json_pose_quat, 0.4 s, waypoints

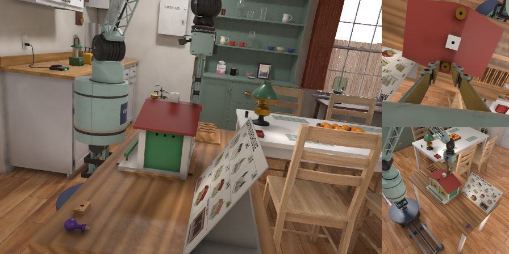R 548 -484 278, 0 0 -100, -12 99 0, 39. Base. Camera 597 -1664 496, -4 96 -28, 99 8 11
{"arm": {"position": [0.548, -0.484, 0.278], "rotation": [0.002, 0.058, -0.998, 0.001], "gripper": 0.039}, "base": [0.000, 0.000, 0.000]}

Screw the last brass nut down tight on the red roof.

{"arm": {"rotation": [0.002, 0.380, -0.925, 0.001]}}
